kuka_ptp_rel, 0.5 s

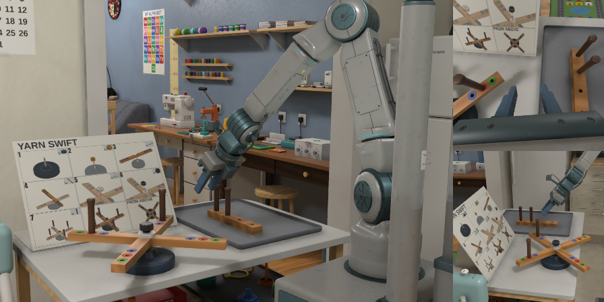R joints 22 16 38 128 93 -13 88, 562 86 989, 62 5 -78, 9 -100 1, 40. Torso joints 497. Camera -580 978 1310, 75 -64 -15, -64 -76 1

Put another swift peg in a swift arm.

PTP_REL {A1 6.08, A2 5.50, A3 -2.49, A4 -8.43, A5 7.71, A6 -5.74, A7 -5.00}
